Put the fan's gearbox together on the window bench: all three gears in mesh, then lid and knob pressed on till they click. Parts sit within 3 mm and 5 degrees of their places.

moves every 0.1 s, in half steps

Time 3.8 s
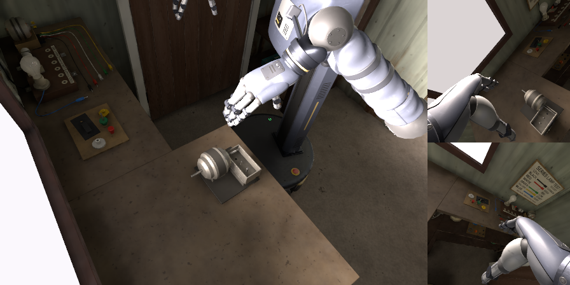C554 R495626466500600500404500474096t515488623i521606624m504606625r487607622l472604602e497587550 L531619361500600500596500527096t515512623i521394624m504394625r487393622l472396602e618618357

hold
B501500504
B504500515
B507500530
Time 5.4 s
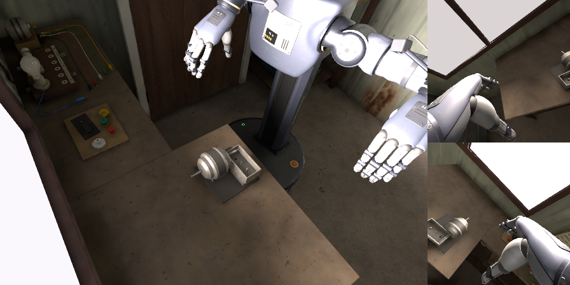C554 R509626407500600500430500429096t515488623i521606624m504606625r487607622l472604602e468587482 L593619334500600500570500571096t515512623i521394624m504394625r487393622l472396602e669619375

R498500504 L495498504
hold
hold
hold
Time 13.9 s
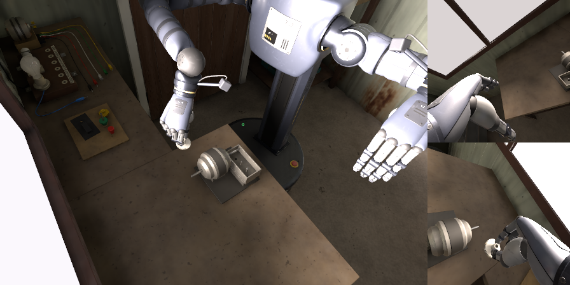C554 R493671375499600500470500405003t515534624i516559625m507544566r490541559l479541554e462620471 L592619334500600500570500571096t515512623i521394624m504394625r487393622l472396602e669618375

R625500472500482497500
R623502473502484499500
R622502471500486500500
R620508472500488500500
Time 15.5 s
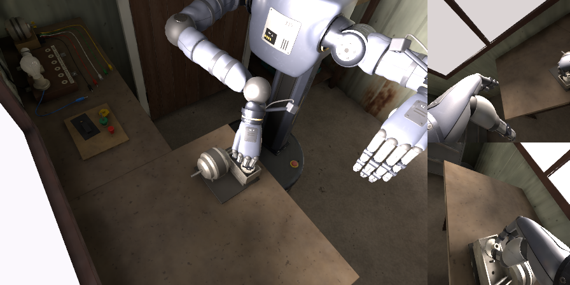C554 R539685365500600500485500401003t515534624i516559625m507544566r490541559l479541554e484631447 L592619334500600500570500571096t515512623i521394624m504394625r487393622l472396602e669618375

R500522500e501532502
R500522500e503528500
R500518500e501520502
R498514501
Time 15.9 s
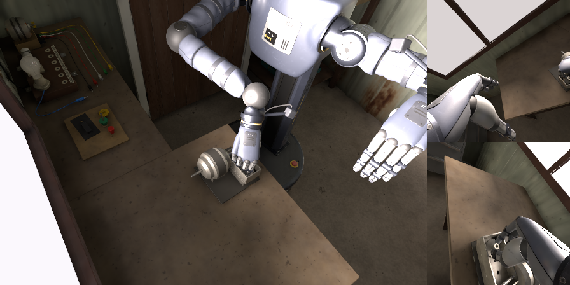C554 R539690365500600500485500401003t515534624i516559625m507544566r490541559l479541554e484637447 L592619334500600500570500571096t515512623i521394624m504394625r487393622l472396602e669618375

hold
hold
R500500500
hold
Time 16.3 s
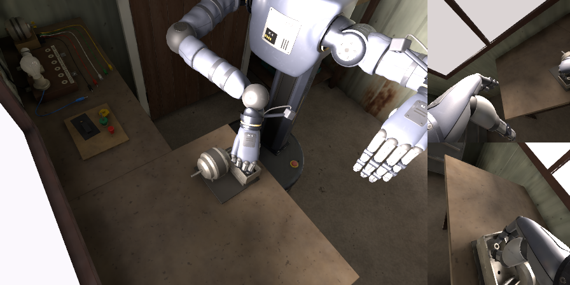C554 R538691365500600499485499401003t515534624i516559625m507544566r490541559l479541554e484637448 L592619334500600500570500571096t515512623i521394624m504394625r487393622l472396602e669618375

Rt501505499i500497499
Rt500502500i500499500
R500498500t500499500i500501500
Rt500498500i500502500
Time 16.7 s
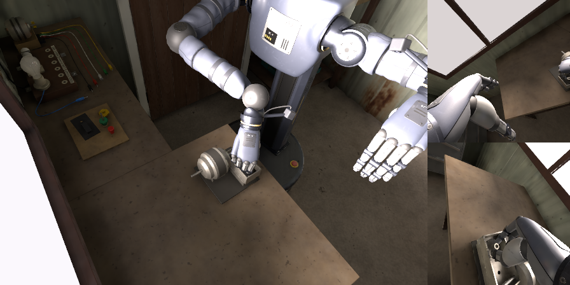C554 R539690365500600499485499401004t515533624i516560625m507544566r490541559l479541554e484637447 L592619334500600500570500571096t515512623i521394624m504394625r487393622l472396602e669618375

R500496500t500497500i500503500
R500494500i500502500
R500490500t500498500m500500502r500500502l500500501
R501476502t500498500i499502500r500500503l500498503
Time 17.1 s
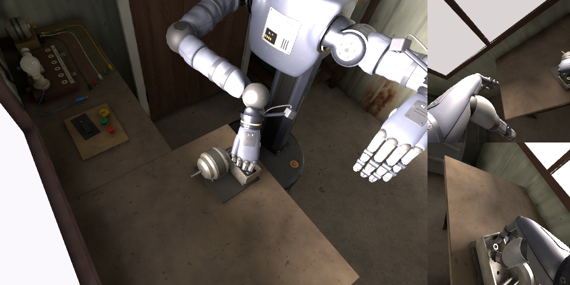C554 R539689365500600499485499401008t515531624i516562625m507544567r490541560l479541554e484636447 L592619334500600500570500571096t515512623i521394624m504394625r487393622l472396602e669618375

R497456502m500500502r499500503
R479436509501500502500m500500502r499500503l501499503
R458428520m500500502r500500502
R425442538500504500500m500500502r500500502l500500502
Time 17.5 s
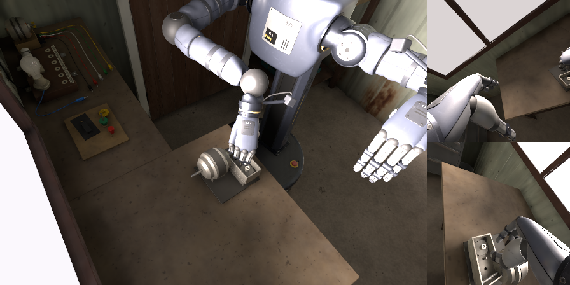C554 R534677367499600500485500401010t515529624i515564625m507544570r490541564l479539558e480629450 L592619334500600500570500571096t515512623i521394624m504394625r487393622l472396602e669618375

R397466550502506499500m500500502r500500502e429488568
R385486554502508499500m500500502l500500501e428500581
R383496555500510500500m499500502r500499501e435504583
R384498557500512500500m499500502r500499501
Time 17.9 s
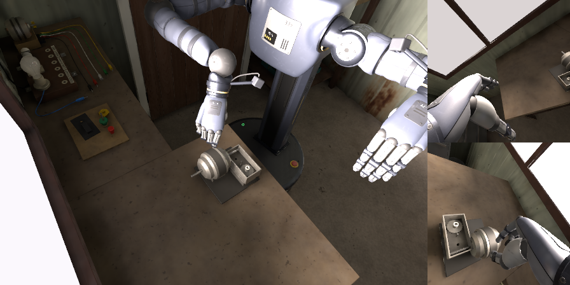C554 R510672379500600500479500402010t515529624i515565625m507544572r490541565l478539559e465628467 L592619334500600500570500571096t515512623i521394624m504394625r487393622l472396602e669618375

R386500555500512500500m500500502
R386500555500512500500m500500502
R383500555502514499500
R383500555502514499500
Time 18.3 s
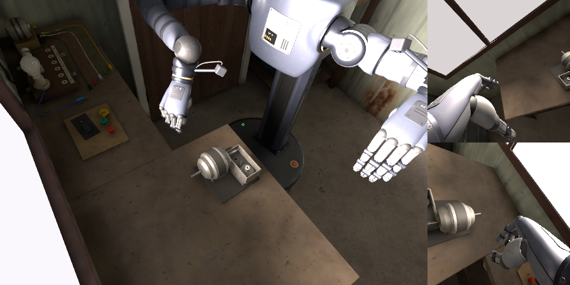C554 R484672391500600500470500405010t515529624i515565625m506544574r490540566l479539559e455628487 L592619334500600500570500571096t515512623i521394624m504394625r487393622l472396602e669618375

R385500554501514502500
R386500555501514502500
R386498555500512500500
R385500554500512500500
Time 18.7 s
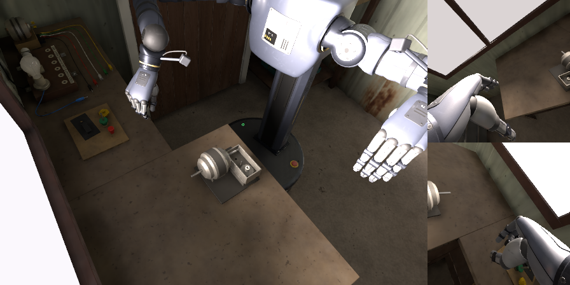C554 R458672403500600500460500408010t515529624i515565625m506544574r490540566l479539559e451629504 L592619334500600500570500571096t515512623i521394624m504394625r487393622l472396602e669618375

R385500554500512500500
R385502554500512500500
R385504554500512500500
R386514555501510502500
